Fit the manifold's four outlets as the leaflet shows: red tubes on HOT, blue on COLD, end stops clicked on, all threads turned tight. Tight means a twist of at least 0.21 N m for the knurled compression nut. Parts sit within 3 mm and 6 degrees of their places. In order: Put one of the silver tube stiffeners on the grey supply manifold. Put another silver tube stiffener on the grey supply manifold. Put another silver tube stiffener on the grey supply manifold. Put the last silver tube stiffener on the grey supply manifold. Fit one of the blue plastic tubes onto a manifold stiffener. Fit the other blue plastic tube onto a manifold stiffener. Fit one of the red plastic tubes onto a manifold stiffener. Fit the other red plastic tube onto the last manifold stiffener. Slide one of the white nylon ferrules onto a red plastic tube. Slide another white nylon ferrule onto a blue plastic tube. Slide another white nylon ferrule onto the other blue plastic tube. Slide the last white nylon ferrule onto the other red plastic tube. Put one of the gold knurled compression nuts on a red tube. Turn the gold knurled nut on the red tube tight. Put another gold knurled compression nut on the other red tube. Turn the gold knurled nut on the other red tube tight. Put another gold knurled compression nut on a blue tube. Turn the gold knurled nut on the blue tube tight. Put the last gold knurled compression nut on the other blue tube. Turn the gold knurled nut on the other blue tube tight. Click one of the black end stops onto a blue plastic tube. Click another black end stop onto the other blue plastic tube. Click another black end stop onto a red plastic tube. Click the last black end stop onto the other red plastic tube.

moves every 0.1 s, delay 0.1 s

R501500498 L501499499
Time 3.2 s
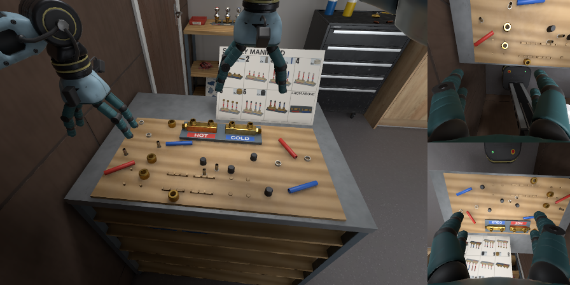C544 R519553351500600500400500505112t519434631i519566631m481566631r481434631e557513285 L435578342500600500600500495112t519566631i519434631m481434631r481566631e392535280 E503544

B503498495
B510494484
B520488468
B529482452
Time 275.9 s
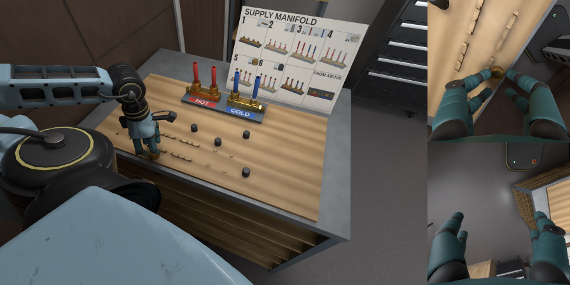C553 R626550247500600499428501569112t519434631i519566631m481566631r481434631e602514176 L454623339500600500511500401023t519520631i519480631m481480631r481520631e396542296 E544553

hold
hold
hold
hold
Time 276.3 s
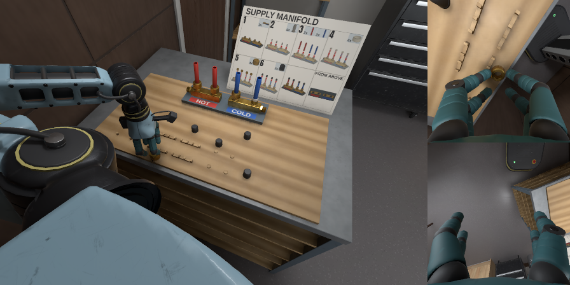C553 R626551247500600500428500569112t519434631i519566631m481566631r481434631e601514177 L454623339499600501511501401023t519520631i519480631m481480631r481520631e396542297 E544553

hold
hold
hold
hold
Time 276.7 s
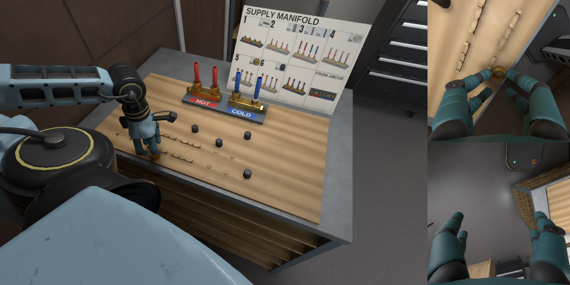C553 R626551247500600500428500569112t519434631i519566631m481566631r481434631e602514176 L454623339499600500511500401023t519520631i519480631m481480631r481520631e396542296 E544553

hold
hold
L499507500
L499514500
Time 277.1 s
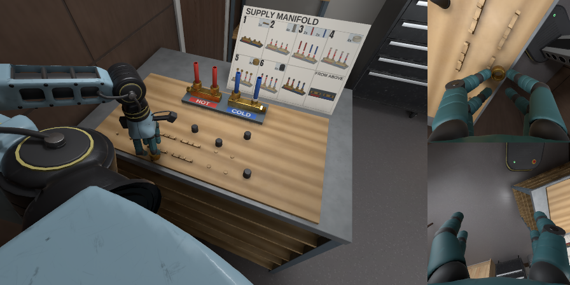C553 R626551247500600500428500569112t519434631i519566631m481566631r481434631e602514177 L454623339499600500511500401023t519520631i519480631m481480631r481520631e396542297 E544553

L499520499
L499521499
L500518499
L500513499
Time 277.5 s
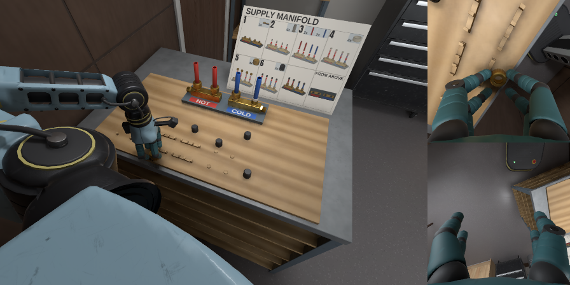C553 R626551247500600500428500569112t519434631i519566631m481566631r481434631e602514177 L454629339499600500511500401023t519520631i519480631m481480631r481520631e397542299 E544553

L500507499
hold
L499501499
hold
hold
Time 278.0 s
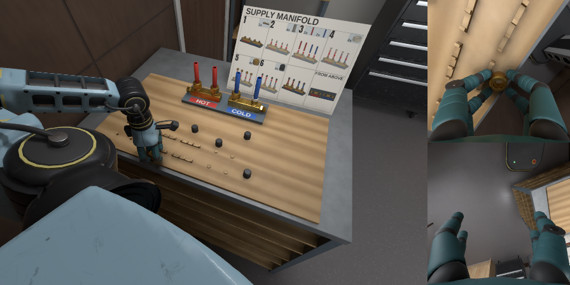C553 R626551247500600500428500569112t519434631i519566631m481566631r481434631e602514177 L454631339500600501511501401023t519520631i519480631m481480631r481520631e397542301 E544553

Lt500495500i500504501m500505500r500494500
hold
Lt500495500i500504500m500505500r500494500
Lt500495500i500506500m500505500r500494500
Lt500495500m500505500r500494500
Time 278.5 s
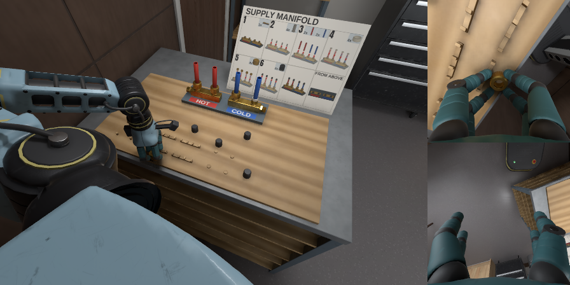C553 R626551247500600500428500569112t519434631i519566631m481566631r481434631e602514177 L454631340500600501511501401017t519514631i519481632m481485631r481514631e397542300 E544553

Lt500495500m500503500r500499500
Lt500500499i500507499m500500499
Li500508499m500500499
Lr500500499
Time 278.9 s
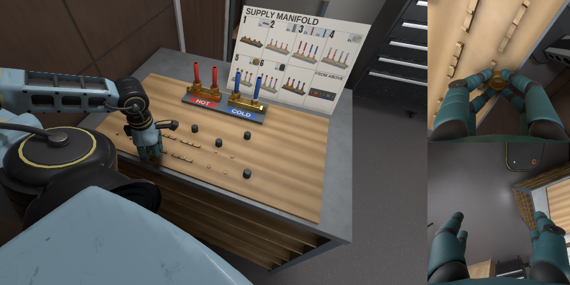C553 R626551247500600500428500569112t519434631i519566631m481566631r481434631e602514177 L454631340500600501511501401013t519511631i519482632m481486632r481513632e397542300 E544553

L500500498t500501500
L500491498i500508499
L501480499499499500500i500505499
L505465502499495500500t500497499i500504498m500506498r500494498e497502492
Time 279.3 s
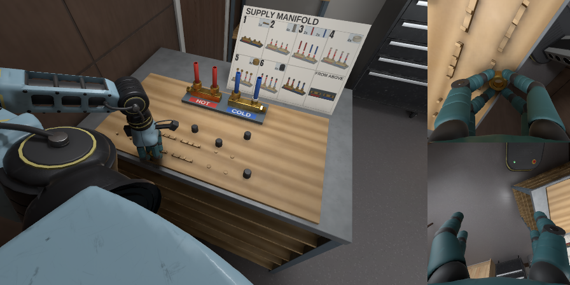C553 R626551247500600500428500569112t519434631i519566631m481566631r481434631e602514177 L454631339500600501511501401010t519513631i519487632m481486631r481513631e397542300 E544553

L509456504500490500500t500493497i500509495m500511495r500488495
L513454506500484500500t500491497i500513494m500515494r500485494
L515456507500479500500t500498502i500502502m500501502r500499502
L517461508499476500500i500499503r500501503
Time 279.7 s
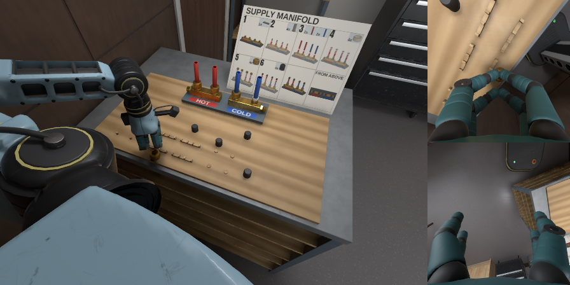C553 R626550247500600500428500569112t519434631i519566631m481566631r481434631e602514177 L456618341500600501520501402000t519507629i519495628m481493628r481505628e396542298 E544553

L518465510499474500500t500498501i500501502m500501502r500499502
L520468510499473500500t500496500m500504500r500497500
L521470511500473500500t500496498i500505498m500504498r500496498
L523472511500473500500t500495498i500507497m500506497r500494497
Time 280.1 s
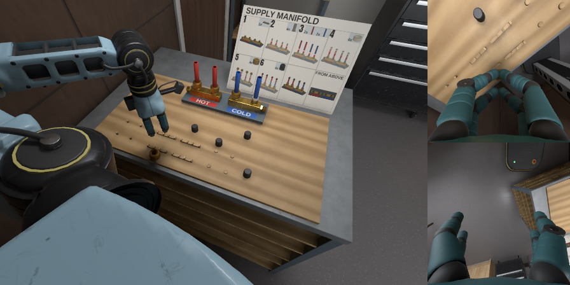C553 R626550247500600500428500569112t519434631i519566631m481566631r481434631e602514177 L462607344499600499545500411000t519507632i519493632m481492631r481506631e398543302 E544553

L524474512500473500500
L525476513500473500500m500505498
L526478514500473500500
L527480514501473500500
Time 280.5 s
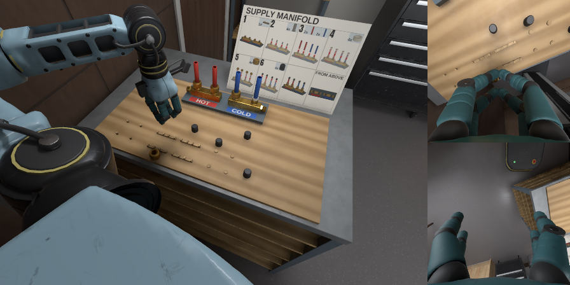C553 R626550247500600500428500569112t519434631i519566631m481566631r481434631e602514177 L470597348499600499572500431000t519506631i519494631m481493631r481506631e404546313 E544553

L529481514501474500500r500495498
L529483514501474500500t500497498i500506497
L530484515500474500500
L530486515500473500500m500504498
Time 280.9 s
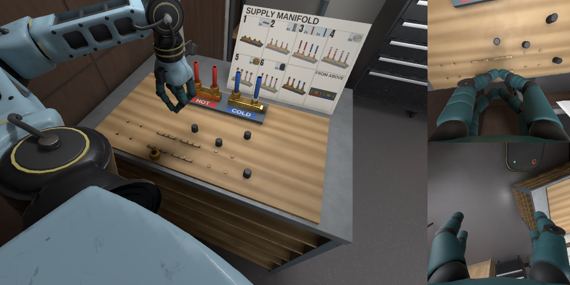C553 R626550247500600500428500569112t519434631i519566631m481566631r481434631e602514177 L478592353499600499587500451000t519506631i519494631m481493631r481506631e410547321 E544553

L530487516500473500500t500497499i500505498
L531488516501473500500e531504525
L531489516501473499500r500496498e532502523
Re500497500 L531490516501474499500e532501521
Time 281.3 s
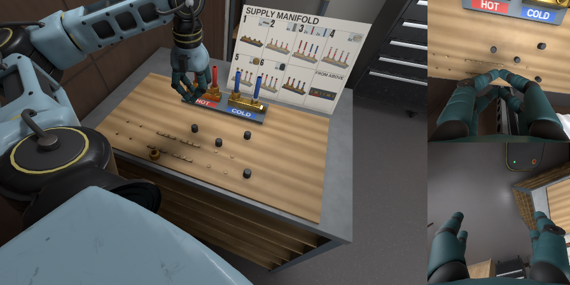C553 R626550247500600500428500569112t519434631i519566631m481566631r481434631e601514176 L488588358499600499598501479000t519507631i519494631m481493631r481505631e419550329 E544553

L531491516501474500500e533503521
L531492516501474500500e535503519
L532493516501473500500i500504497e535501518
L532494516501473500500i500504497
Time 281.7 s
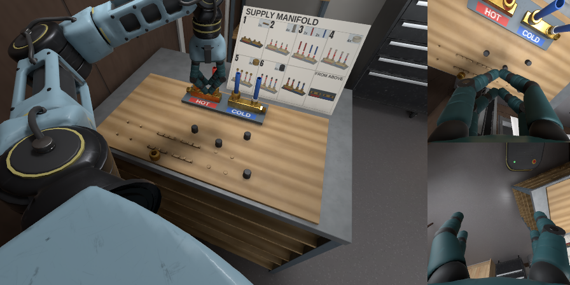C553 R626551247500600500428500569112t519434631i519566631m481566631r481434631e601514176 L499586364500600499599500512000t519507631i519494631m481493631r481506631e432551337 E544553

L532495516501473500500t500498498i500504498
L532496516501473500500
L532497517501474500500t500498499m500504498
L532498517500474499500
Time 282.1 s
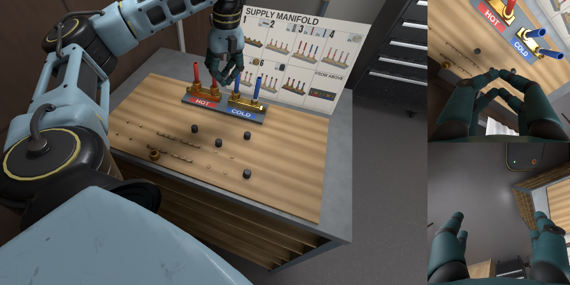C553 R626551247500600500428500569112t519434631i519566631m481566631r481434631e601514176 L508584369499600499593501537000t519507630i519494631m481493631r481506631e440551340 E544553

L532499517501474499500
L532499516501473499500
L532500516501473500500
L534501517501474500500m500503498r500497498
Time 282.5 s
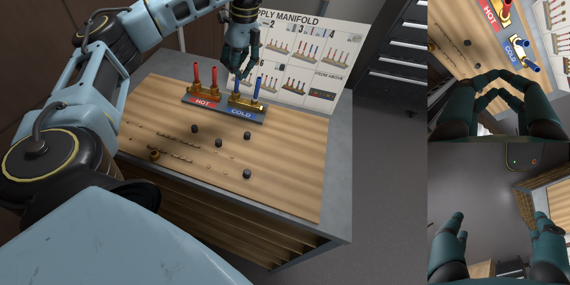C553 R626551247500600500428500569112t519434631i519566631m481566631r481434631e601514176 L519584375500600499576501565000t519507631i519494631m481493630r481506631e455550343 E544553

L535502519501475500500
L538503520501478500500
L539505521501482500500
L533507517501488499500t500498499
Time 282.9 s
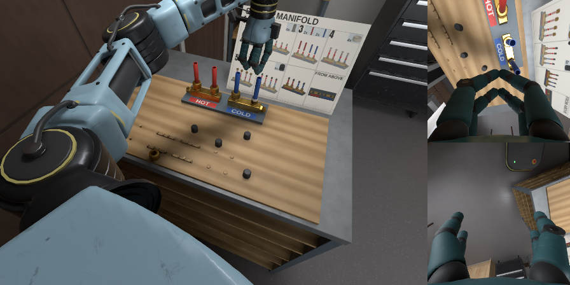C553 R626551247500600500428500569112t519434631i519566631m481566631r481434631e601514176 L531584382500600498556502583000t519507631i519494631m481492630r481506630e470549342 E544553

L525508513
L514507508
L506504504
hold
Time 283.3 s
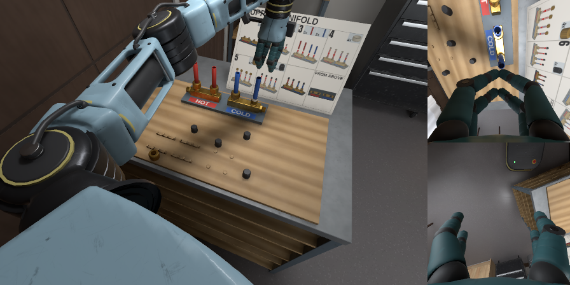C553 R626551246500600500428500569112t519434631i519566631m481566631r481434631e601514176 L539587386500600499549501587000t519507630i519494631m481492630r481506630e479548340 E544553

L499500500501500500500
Li500503498
hold
L498500498m500503499r500497499
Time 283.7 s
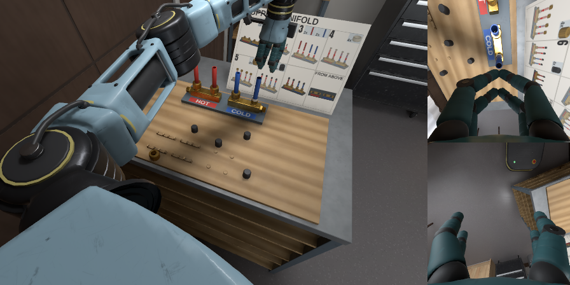C553 R626551247500600500428500569112t519434631i519566631m481566631r481434631e601514176 L539587386500600499549500587000t519507630i519494630m481492630r481506630e480548340 E544553

L490500494t500502500i500499500m500499500r500501500
L479501488500499500500t500510501i500490501m500492501r500510501
L464506480500498500500t500514501i500485501m500487501r500515501
L452511474500496500500
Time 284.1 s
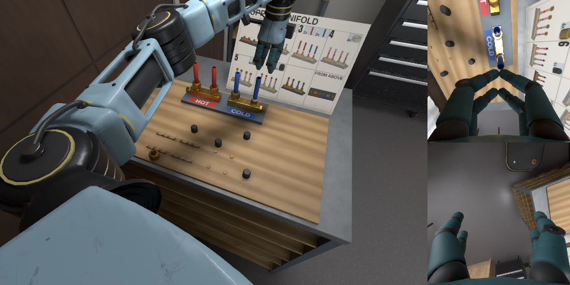C553 R626551246500600500428500569112t519434631i519566631m481566631r481434631e601514176 L536587384500600500549500587007t519513631i519489631m481489630r481510631e471550342 E544553

L444517470500494500500t500506500
L440521467499492500500i500497500r500503500
L440524466499490500500t500500499m500499500
L440525466498490500500t500499500
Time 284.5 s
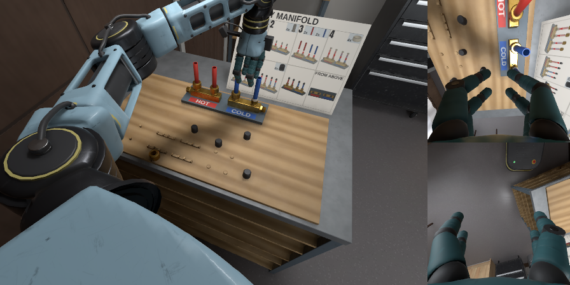C553 R626551247500600500428500569112t519434631i519566631m481566631r481434631e601514176 L520593376501600501543498590026t519521631i519479631m481480631r481520631e449555342 E544553

L440526466498490501500i500501500
L440526466498490501500m500501500
L441527466499490501500t500499500r500499500
L441527466499490501500i500501500
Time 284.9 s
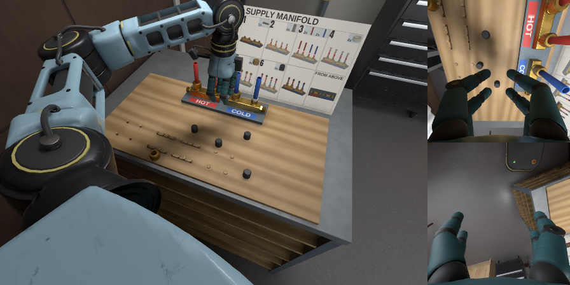C553 R626551247500600500428500569112t519434631i519566631m481566631r481434631e601514176 L501601365501600501533499595024t519520631i519480631m481480631r481520631e428554335 E544553

L441528467499491501500
L441528467499491500500
L441528467499491500500e453480455
L442528467499490500500
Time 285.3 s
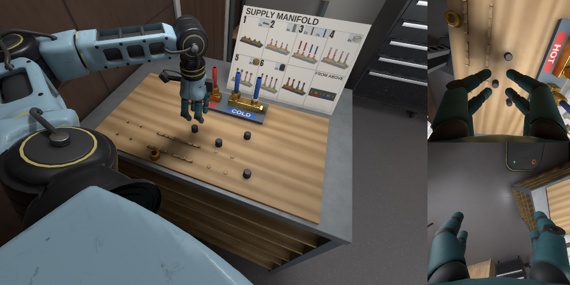C553 R626551247500600500428500569112t519434631i519566631m481566631r481434631e601514176 L485609357500600501524499597023t519520631i519480631m481480631r481520631e415550326 E544553

L443528467499490500500
L444528468499491500500
L449525470499493500500
L455522474499495501500
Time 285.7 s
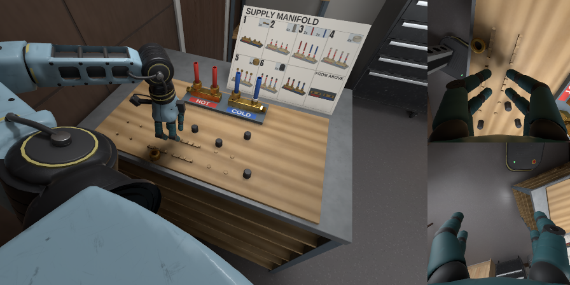C553 R626551247500600500428500569112t519434631i519566631m481566631r481434631e602514177 L465619346500600501513499599023t519520631i519480631m481480631r481520631e401541307 E544553

L466518480
L477515486
L487509492
hold
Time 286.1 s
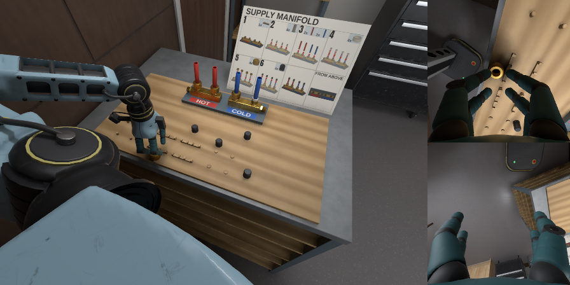C553 R626551247500600500428500569112t519434631i519566631m481566631r481434631e602514177 L455625340500600500509500600023t519520631i519480631m481480631r481520631e398537300 E544553

L497501498
hold
hold
hold
L500505500
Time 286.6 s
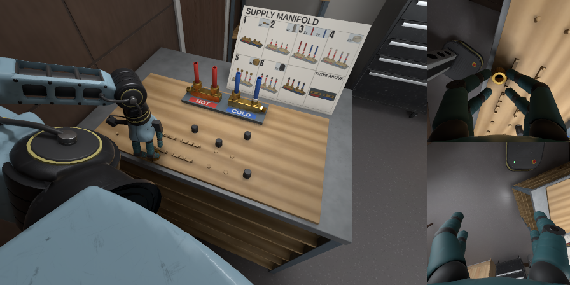C553 R626551247500600500428500569112t519434631i519566631m481566631r481434631e602514177 L454626339500600500510500600023t519520631i519480631m481480631r481520631e398537299 E544553

L500510500
L500514500
L499514499
L499512499
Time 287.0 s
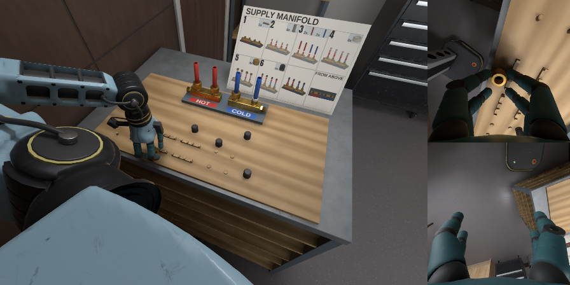C553 R626551247500600500428500569112t519434631i519566631m481566631r481434631e602514177 L454629339500600500509500600023t519520631i519480631m481480631r481520631e399538302 E544553

L499509499
hold
hold
hold
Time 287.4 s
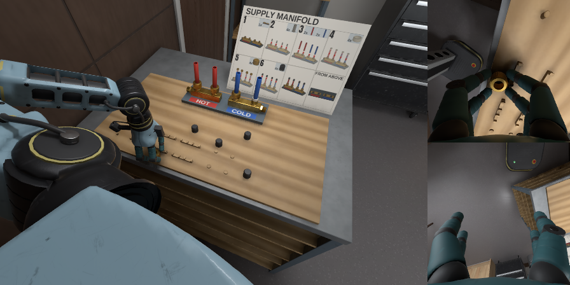C553 R626551247500600500428500569112t519434631i519566631m481566631r481434631e602514177 L454632339500600500510500600023t519520631i519480631m481480631r481520631e399538303 E544553

hold
Lt500495500i500505500m500505500r500495500
hold
Lt500495500i500505500m500505500r500495500
Lt500495500i500505500m500505500r500495500
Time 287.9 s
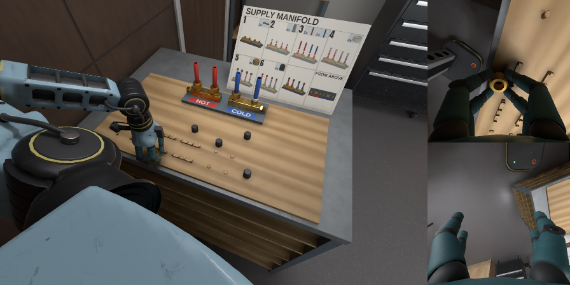C553 R626551247500600500428500569112t519434631i519566631m481566631r481434631e602514177 L454632339500600500510500600015t519515631i519484631m481484631r481516631e399538303 E544553

Lt500495500i500505500m500505500r500495500
Lt500495500i500505500m500505500r500499500
Lt500499499i500502499m500502499r500497499
Lt500496498i500507497m500507497r500491497
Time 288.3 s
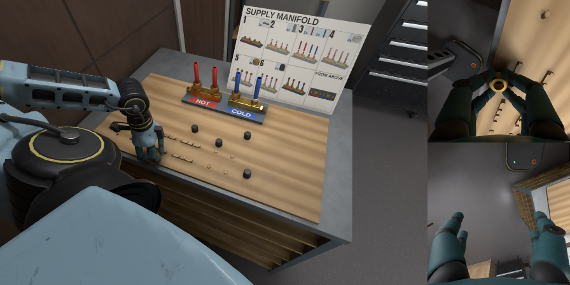C553 R626551247500600500428500569112t519434631i519566631m481566631r481434631e602514177 L454632339500600500510500600007t519511632i519488632m481487632r481514632e399538303 E544553

Lt500493496i500512494m500512494r500486494
Lt500492497m500513495r500486494
Li500511495
hold
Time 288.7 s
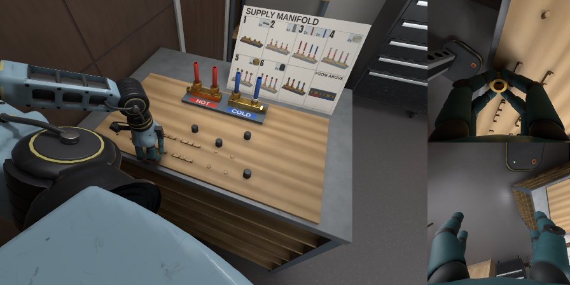C553 R626551247500600500428500569112t519434631i519566631m481566631r481434631e602514177 L454632339500600500509500600003t519509630i519490630m481490630r481511631e399538303 E544553

hold
L501492496
L503485494e496500491
L512478494500498500500
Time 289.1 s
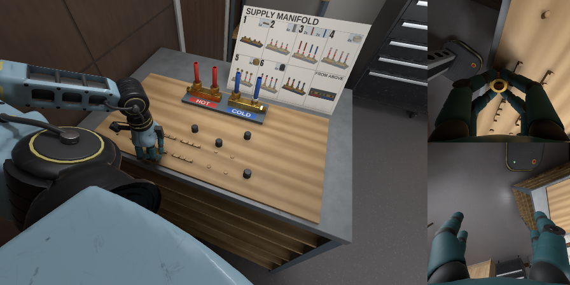C553 R626551247500600500428500569112t519434631i519566631m481566631r481434631e602514177 L454630339500600500509500600003t519509630i519490630m481490630r481510630e399538301 E544553

L523474496500496500500
L536470504500492500500
L547466512500487500500t499493496i500513494m500512494r500487494
L554465520500483500500
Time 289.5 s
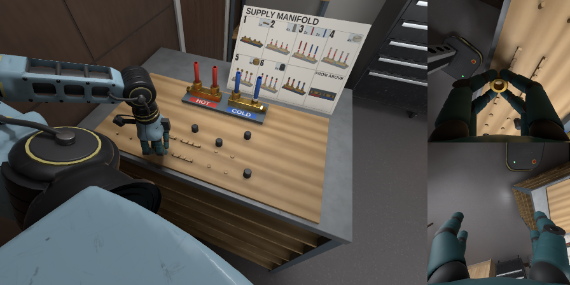C553 R626550247500600500428500569112t519434631i519566631m481566631r481434631e602514177 L463621340499600500502500600002t519509630i519490630m481490630r481510630e400541306 E544553

L557464524500480499500t499493497
L558465528500478499500i500512495
L558465530500477499500
L558467531500477500500
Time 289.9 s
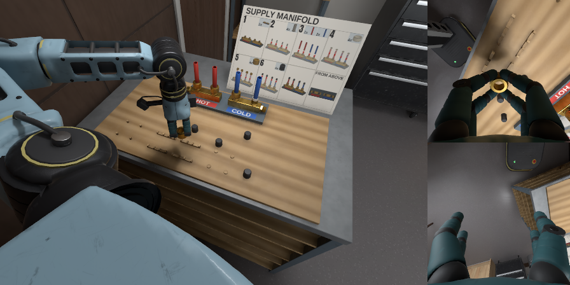C553 R626550247500600500428500569112t519434631i519566631m481566631r481434631e601514177 L479612347499600500483500598002t519509630i519491630m481491630r481510630e407546317 E544553

L558467533500477500500
L558469534500477500500e557515541
L557470535501476500500
L556471536501477500500
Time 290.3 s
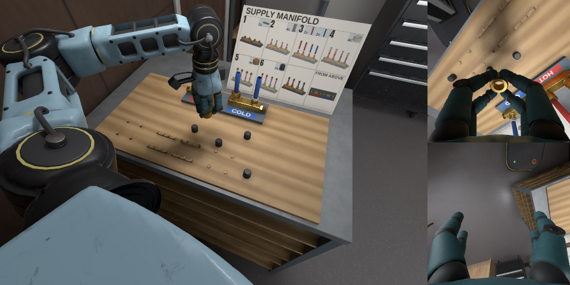C553 R626551247500600500428500569112t519434631i519566631m481566631r481434631e601514176 L499601359499600499455501589002t519509630i519490630m481491630r481510630e428554335 E544553

L556472538501477500500
L556473540501477499500
L555475541501477499500
L554478543502477500500
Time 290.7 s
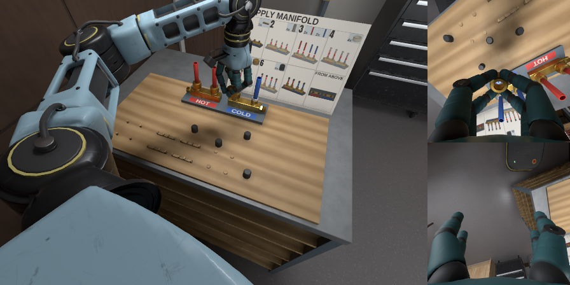C553 R626551247500600500428500569112t519434631i519566631m481566631r481434631e601514176 L515593370499600498437501577002t519509630i519491630m481491630r481510630e444555341 E544553

L552481544502479500500
L547486543502483500500
L540490539502488500500
L528496531503493500500
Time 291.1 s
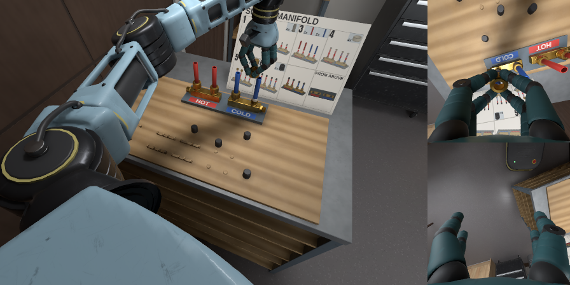C553 R626551247500600500428500569112t519434631i519566631m481566631r481434631e601514176 L531588384499600497421501562002t519509630i519490630m481491630r481510630e467551343 E544553

L518500523503496500500
L509502514
L503501508
hold
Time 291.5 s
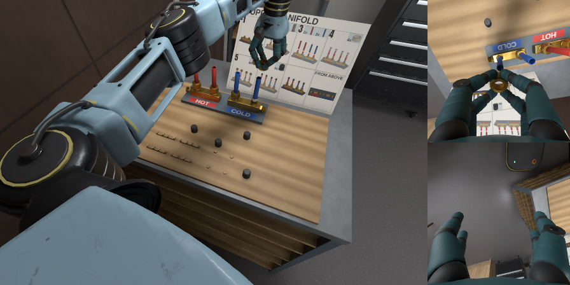C553 R626551246500600500428500569112t519434631i519566631m481566631r481434631e601514176 L538587391499600499418500557002t519509630i519490630m481491630r481510630e485546338 E544553

hold
L498500500
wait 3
L497500498
hold
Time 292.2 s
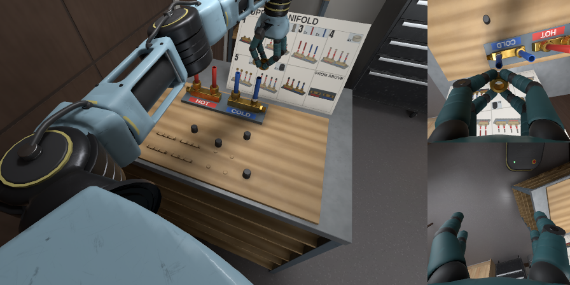C553 R626551246500600500428500569112t519434631i519566631m481566631r481434631e601514176 L538587392499600500418499558002t519509630i519490630m481491630r481510630e485546338 E544553

hold
hold
hold
L496502495
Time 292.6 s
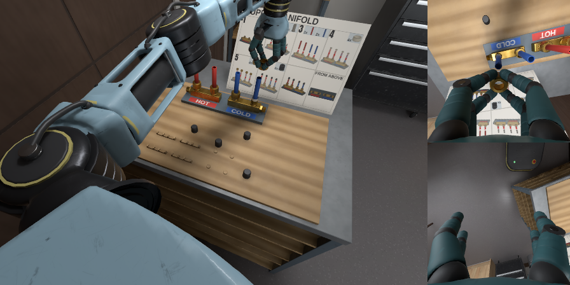C553 R626551246500600500428500569112t519434631i519566631m481566631r481434631e601514176 L538588392499600500418499558002t519509630i519490630m481491630r481510630e484546339 E544553

L493505491i501512495m501512495r501487494
L491507488i501512495m501512495r501487494
L491508488i501512495m501512495r501487495
L493509491i501512494m501512494r501487494
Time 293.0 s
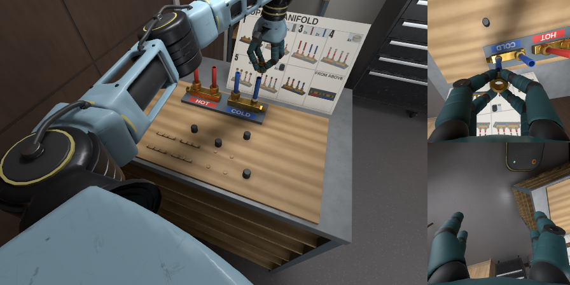C553 R626551246500600500428500569112t519434631i519566631m481566631r481434631e601514176 L536589390499600500418499558002t519509630i519490630m481491630r481510630e480548340 E544553

L496511495i501512494m501512494r501487494
L498512497i501512494m501512494r501487494
L499511498i501512495m501512494r501487494
L499511499i501512495m501512495r501487494
